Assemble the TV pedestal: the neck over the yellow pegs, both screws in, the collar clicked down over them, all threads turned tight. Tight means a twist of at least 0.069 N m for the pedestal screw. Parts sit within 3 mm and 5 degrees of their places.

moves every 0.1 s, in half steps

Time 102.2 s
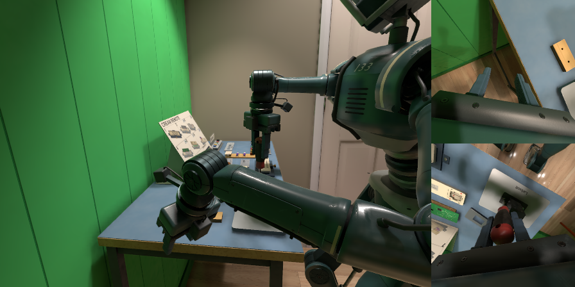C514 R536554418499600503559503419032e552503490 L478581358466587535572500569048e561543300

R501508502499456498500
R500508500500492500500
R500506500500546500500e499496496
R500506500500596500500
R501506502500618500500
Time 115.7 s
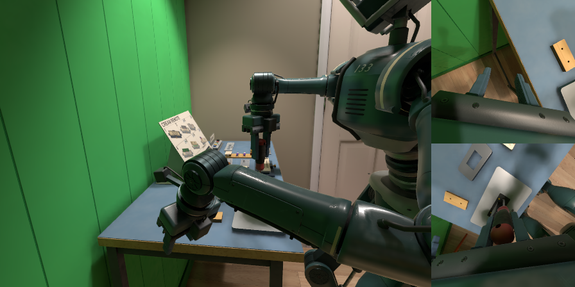C514 R536555418498600500581502558032e553504492 L478581358466587535572500569048e560544300

R500496500500458500500
R500492500499426498500
R502492499499398498500
R502496499502384499500
R500500500502382499500
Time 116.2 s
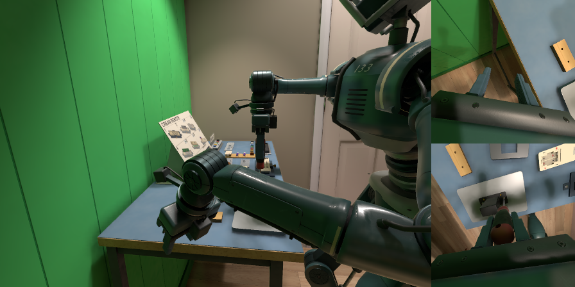C514 R536554418499600498509502600032e553504493 L478581358466587535572500569048e560544300

R500500500502382499500
R501498502499382498500
R501498502500382497500
R500500500502380499500
R500500500500380500500
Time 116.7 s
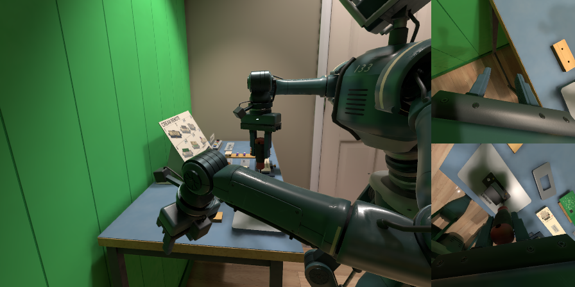C514 R536554418502600499414502552032e552505492 L478581358466587535572500569048e560544300

R500498500499382498500
R500498500502382499500
R500500500502382499500
R500500500502382499500
R500498500500380497500
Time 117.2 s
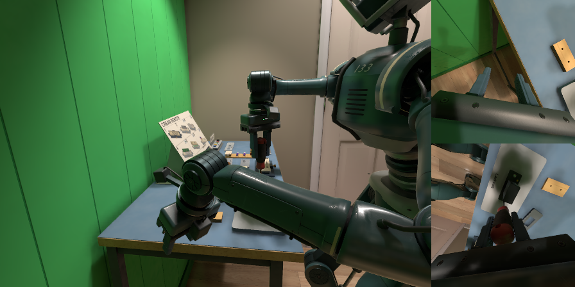C514 R536554418502600501416502446032e552506491 L478581358466587535572500569048e560544300

R500498500500380497500
R500500500502380499500
R498500501502382499500
R498498501502382499500
R500498500500382497500
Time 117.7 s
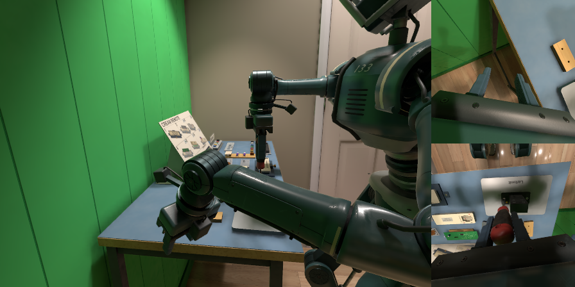C514 R536554418500600503512503401032e552505490 L478581358466587535572500569048e560544300

R500500500500384497500
R500502500500398500500
R500506500500420500500
R500508500502456499500
R499508498500494500500
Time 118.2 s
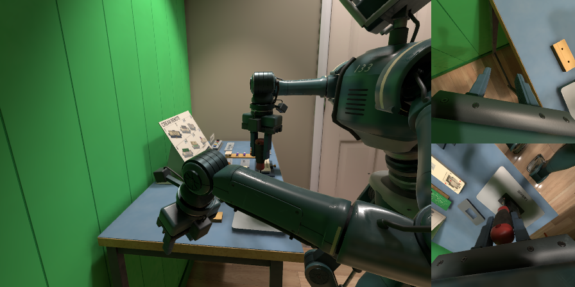C514 R536555418498600502573503432032e552506491 L478581358466587535572500569048e560544300

R500506500500548500500
R501504502500594500500e499496498
R501504502500614500500
R501504502500618500500
R501506502500622500500
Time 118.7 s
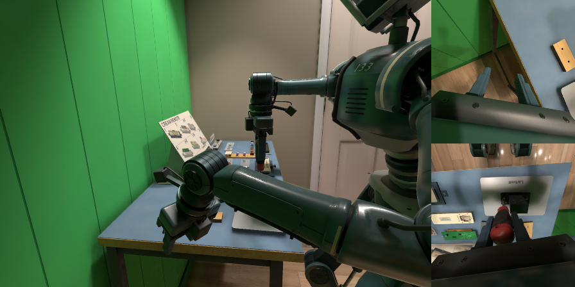C514 R535555418500600502492502400032e552506491 L478581358466587535572500569048e561543300

R503506500500620500500
R503506500500620500500
R503506500500620500500
R503506500497620500500
R503506500497620500500
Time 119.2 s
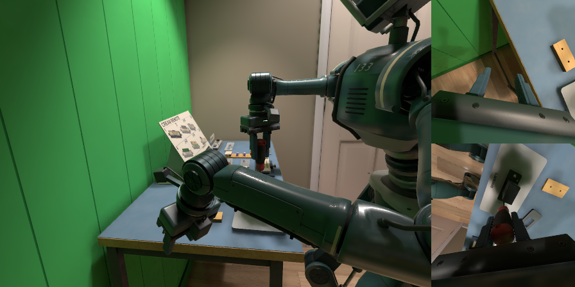C514 R536555418501600501407501464032e552506491 L478581358466587535572500569048e561543300

R503506500499620498500
R503506497499618498500
R503506497497620500500
R503506497497622500500
R502506499497622500500
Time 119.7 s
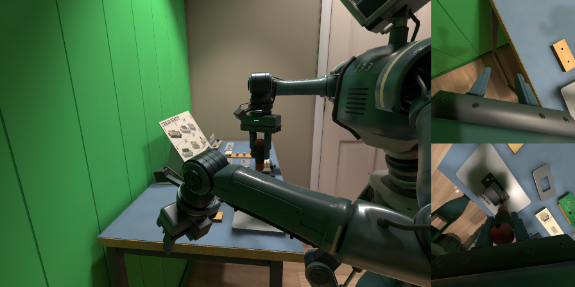C514 R536555418501600499427501568032e552506492 L478581358466587535572500569048e561543300

R503506497497620500500
R502506499497620500500
R500506497497620500500
R500506497497620500500
R500506497498612501500
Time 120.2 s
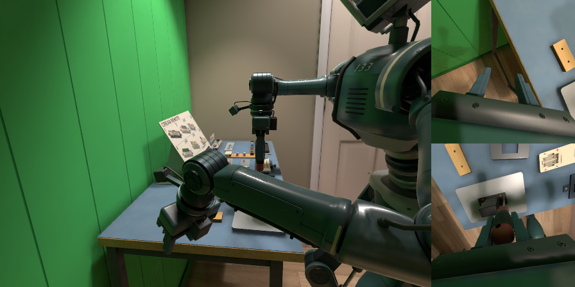C514 R536555418499600499529502596032e553506492 L478581358466587535572500569048e561543300

R502506499498570501500
R500506500497526500500
hold
hold
R500506497498550501500
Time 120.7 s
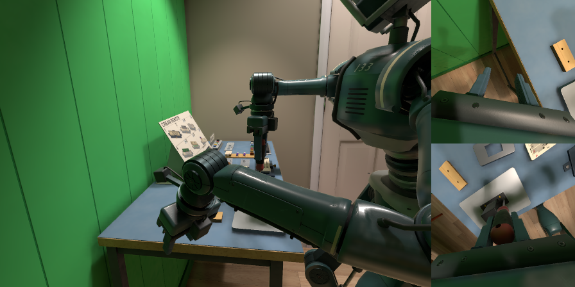C514 R536555418498600499551502586032e553506493 L478581358466587535572500569048e561543300

R500506497498592501500
R499506498498570501500
R500506500497528500500
hold
hold
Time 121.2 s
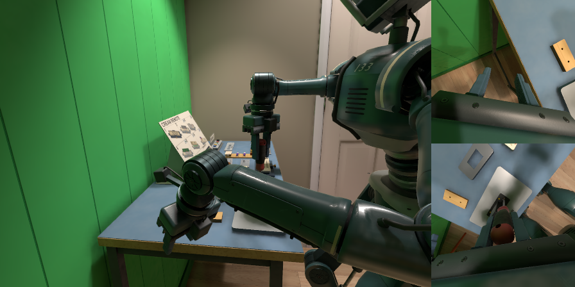C514 R536555418498600499580502559032e553506492 L478581358466587535572500569048e561543300

R499502498500500500500 L499496508505494496500
R499498498500498500500 L500488518511488491500
R500484500499494498500 L499478533517480483500
R500464500497494500500 L499468545522470473500
R501440504 L500458558527462467500
